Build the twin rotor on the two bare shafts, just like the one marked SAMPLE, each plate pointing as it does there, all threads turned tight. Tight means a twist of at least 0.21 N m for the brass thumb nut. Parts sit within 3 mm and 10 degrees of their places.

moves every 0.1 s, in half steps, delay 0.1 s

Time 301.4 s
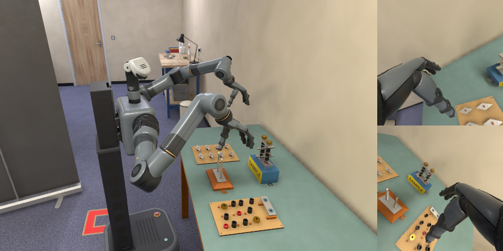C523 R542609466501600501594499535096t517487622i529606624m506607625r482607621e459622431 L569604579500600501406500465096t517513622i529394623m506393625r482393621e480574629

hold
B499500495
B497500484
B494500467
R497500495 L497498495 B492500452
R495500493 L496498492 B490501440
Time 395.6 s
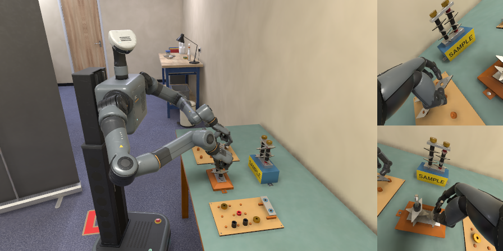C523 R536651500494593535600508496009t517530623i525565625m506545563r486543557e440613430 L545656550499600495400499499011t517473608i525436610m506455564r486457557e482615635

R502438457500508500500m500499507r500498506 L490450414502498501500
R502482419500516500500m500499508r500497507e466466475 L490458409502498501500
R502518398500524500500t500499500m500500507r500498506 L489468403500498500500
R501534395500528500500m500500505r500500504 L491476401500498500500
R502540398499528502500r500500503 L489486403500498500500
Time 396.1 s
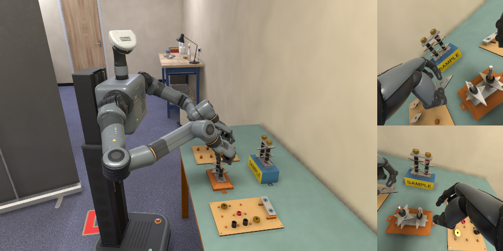C523 R537641481499593536598508482013t516526623i525567625m506544572r487540564e433604423 L543643523498600495400498496011t517473608i525436610m506455564r486457557e494612608

R503540399497528500500m500500502 L491492407500498500500e513482412
R503538399498528499500 L493498421500498500500e506482427
R502538398498530499500 L493502440e499490445
R502538398498530499500 L496504468e497496472
R500540399498528499500
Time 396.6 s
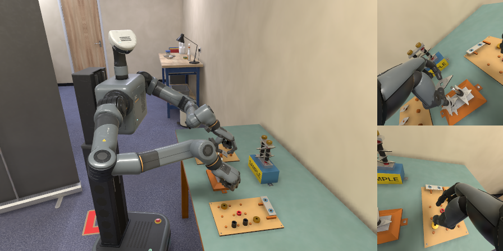C523 R539652453508594534589508455013t516526623i525567625m506544575r487540566e424604422 L541642502497600496400497495011t517473608i525436610m506455564r486457557e496609590

R502540400497528500500
R502544406497528500500
R502548429498524499500
R500548456498518499500
R498532480498512499500
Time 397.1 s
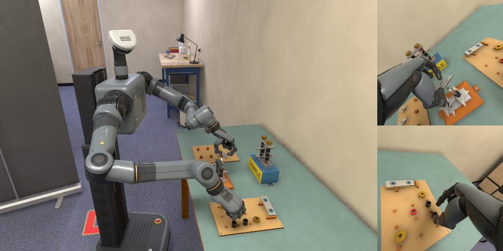C523 R541664429516594531576508435013t516526623i525567625m506544575r487540566e423609424 L541642502498600496400497495011t517473608i525436610m506455564r486457557e496609590

hold
L499498502t502491496i499511495
hold
R502502501t500497500i500503500 L498500499
R503518505 L489502494500502497500
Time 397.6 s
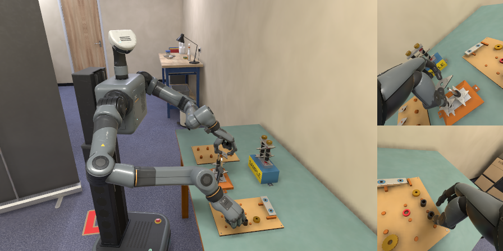C523 R541667428518594530574507433013t516526623i525567625m506544575r487540566e423610425 L541642502498600496400497495011t518473608i525436610m506455564r486457557e496609590

R505532509499500502500 L480504489502506494500
R505534509 L484508492
R505528509 L491510495501502498500
R503518505 L497512497
L498512499
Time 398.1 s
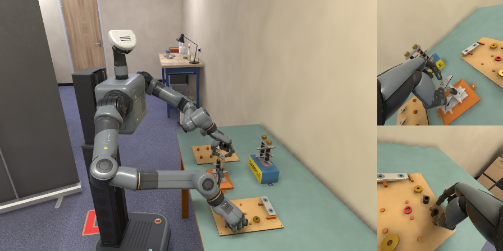C523 R542674430517594529574508433017t516523623i526570625m506544575r487540566e425615427 L538644500500600497400500498011t518473608i525436610m506455564r486457557e495610590

L500508500
hold
hold
R500502500t501503500i500498500 L500512500
R500504500498500499500t501505500i500496500 L500526500
